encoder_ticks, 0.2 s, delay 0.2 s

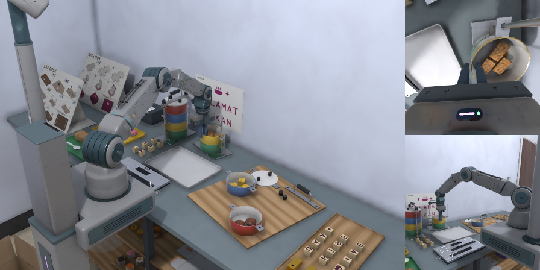R joints -19 65 -11 58 12 57 -69, 716 157 100, 0 0 -100, 97 -24 0, 14. Torso joints 607. Base. Camera -634 -1107 1091, 64 60 -47, 69 -73 1
1835,2792,1919,2712,2188,2698,1263,14,607,0,0,2048

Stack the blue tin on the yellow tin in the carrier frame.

1834,2703,1897,2775,2195,2728,1237,14,607,0,0,2048
